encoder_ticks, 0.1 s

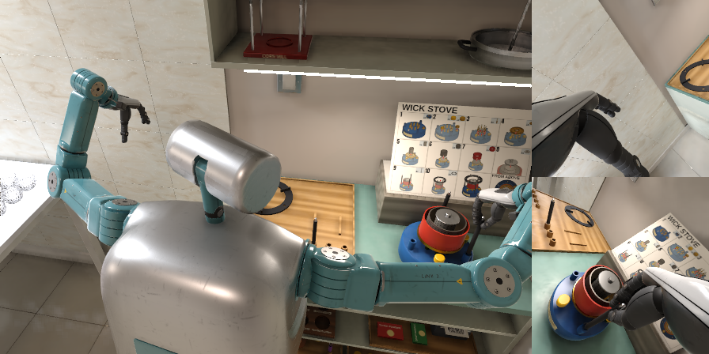R joints 72 76 -34 58 100 -91 -56, 469 -590 223, 0 0 -100, 80 60 0, 4, tips 16 37 124, 24 55 126, 7 55 126. L joints 68 67 -3 107 74 -115 18, 432 449 357, 0 0 -100, -100 0 0, 96, tips 15 12 123, 21 -106 124, 4 -106 125. Torso joints 270. Base. Camera -368 -271 940, 74 26 -62, 32 -95 -2
2870,2911,1656,2707,3188,1010,1414,4,16,37,124,24,55,126,7,55,126,2824,2806,2018,3261,2886,735,2254,96,15,12,123,21,-106,124,4,-106,125,270,0,0,2048

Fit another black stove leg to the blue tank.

2856,2914,1657,2710,3195,1019,1410,0,16,45,122,23,51,125,6,50,124,2824,2807,2019,3261,2886,735,2254,96,15,12,123,21,-106,124,4,-106,125,270,0,0,2048
